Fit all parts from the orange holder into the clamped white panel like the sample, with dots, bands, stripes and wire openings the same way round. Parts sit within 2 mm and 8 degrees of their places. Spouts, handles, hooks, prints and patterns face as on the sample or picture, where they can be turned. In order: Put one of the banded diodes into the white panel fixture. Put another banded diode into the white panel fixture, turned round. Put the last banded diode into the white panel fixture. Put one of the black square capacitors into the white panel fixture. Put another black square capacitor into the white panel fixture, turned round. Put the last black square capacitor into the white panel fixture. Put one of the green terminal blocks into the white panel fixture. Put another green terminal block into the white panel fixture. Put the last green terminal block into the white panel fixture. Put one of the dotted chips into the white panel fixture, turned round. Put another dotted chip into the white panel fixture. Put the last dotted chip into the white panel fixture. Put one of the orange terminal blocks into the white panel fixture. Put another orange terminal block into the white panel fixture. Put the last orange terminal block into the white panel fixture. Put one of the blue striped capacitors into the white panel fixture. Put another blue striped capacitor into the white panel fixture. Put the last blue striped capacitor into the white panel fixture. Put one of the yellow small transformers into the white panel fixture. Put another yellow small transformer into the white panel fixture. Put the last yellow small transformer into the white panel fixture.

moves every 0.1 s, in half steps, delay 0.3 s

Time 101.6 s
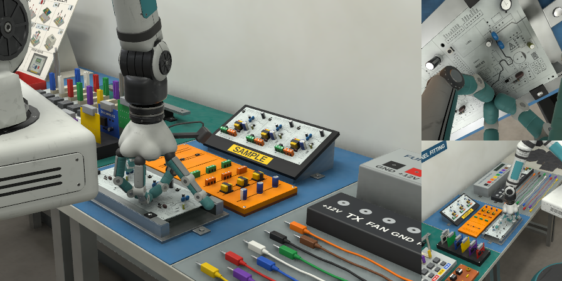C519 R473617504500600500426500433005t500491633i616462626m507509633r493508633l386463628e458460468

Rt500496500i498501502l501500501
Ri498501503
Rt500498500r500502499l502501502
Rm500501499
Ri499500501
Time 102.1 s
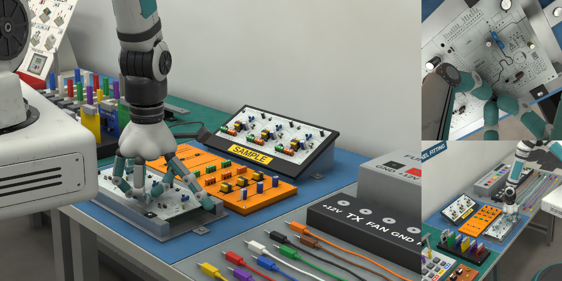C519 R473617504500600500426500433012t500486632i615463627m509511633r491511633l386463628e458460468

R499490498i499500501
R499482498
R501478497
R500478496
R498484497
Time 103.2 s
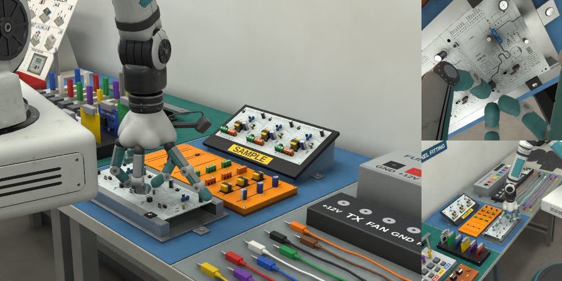C519 R473612504500600500426500433014t500485632i613463629m509512632r491512632l387463629e456457465

R536498546t500495500
R544498560
R550498571
R554498575
R555498577
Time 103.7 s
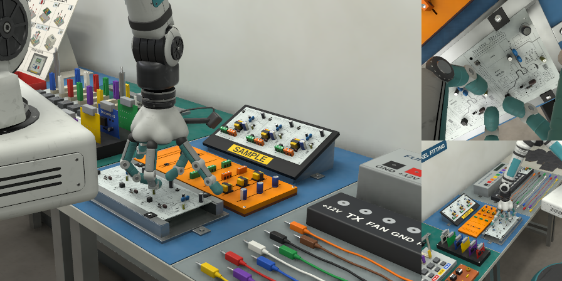C519 R480613513500600500426500433028t500478633i613463629m513518632r487518632l387463629e460462469

R555498577
R555498577
R554498575
R552498571
R547500563
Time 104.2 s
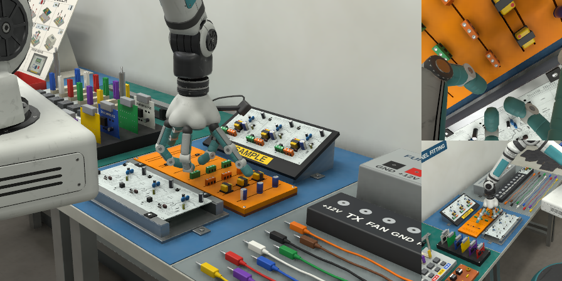C519 R494613533500600500426500433029t500477632i613463629m513518632r487518632l387463629e465471475

R539502552
R526508533
R514512520
R506508506
R500502500
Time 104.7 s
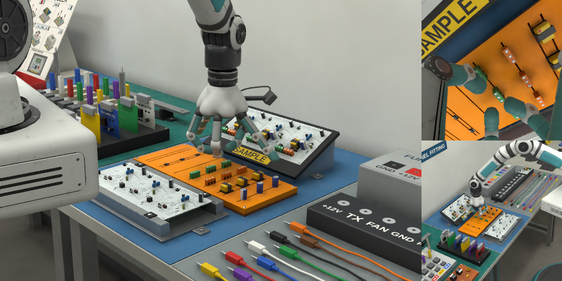C519 R508613552500600500426500433029t500477632i613463629m513518632r487518632l387463629e471485483

hold
hold
R499506498t500502500m499499500r501499500
R499516498t500502499l501500501
R498518497t500505497i497501502m498497498r503497498l504501504
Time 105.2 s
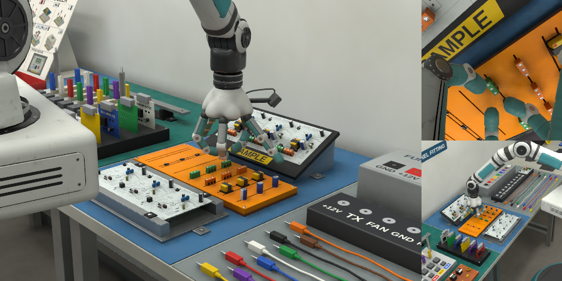C519 R510615555500600500426500433029t500477632i613463629m513518632r487518632l387463629e472489484

R500514496t500501500i499500500m500499500r500499500l500500501
Rt500503499i499500501m498497499r502498499l502501502
R499500498t500498502i502499498m501501501r499501501l498500498
hold
Rl497499497
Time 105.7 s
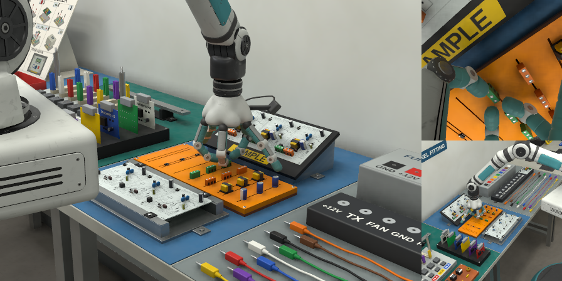C519 R510620555500600500426500433024t500480631i611464631m512516632r488516632l388464630e472491485

Rt500501501m499499501r500499501
Rt500505500m497497500r503496500
Rm497496500r503496500
Rt500505500m497496500r503496500l498499498
Rt500505500m497496500r503496500
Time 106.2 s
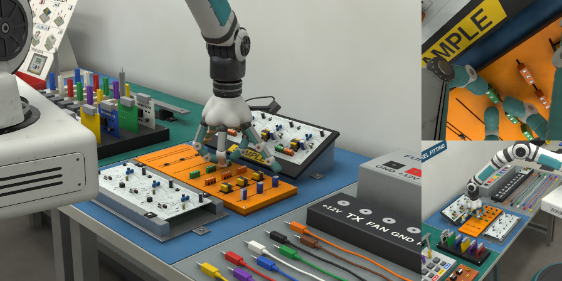C519 R509620555500600500426500433025t500480633i609464633m512517633r488517633l389464631e472491485

Rt500500499m500499500r500500499
Rt500501499i503500498m499499498r501499498l500500499
Ri501500499l501500501
Rt500501499l502501502
Ri499500501
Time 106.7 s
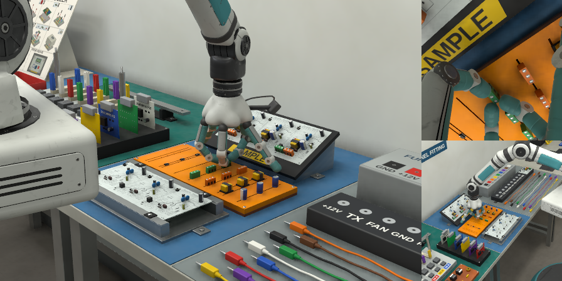C519 R509619555500600500426500433017t500484633i609464633m510514633r490514633l389464630e472491485

Ri497501502
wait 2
R501492497i498501501l501500500
R501488497
R498486497
R498488497l502501502
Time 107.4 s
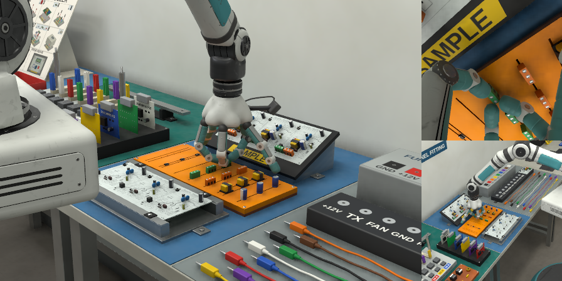C519 R509620555500600500426500433017t500484632i606465634m510514633r490514633l391465632e472491485

R499490498
hold
hold
hold
R494486494500504500500
